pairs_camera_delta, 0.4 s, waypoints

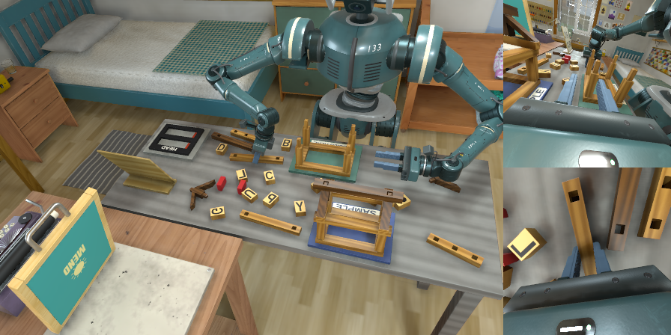R 19 -38 1431, -19 64 75, 22 -71 67, 24. L 410 -27 1191, -94 -15 31, 33 -70 64, 37. Base. Camera 1001, -12 -70 -70

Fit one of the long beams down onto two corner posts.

R: position x=+0 y=-89 z=-91 rotation rx=+0.2 ry=+1.4 rz=+0.7 grip=-24 | L: position x=+0 y=+0 z=+0 | base forward=+0 left=+0 turn_left=+0.0
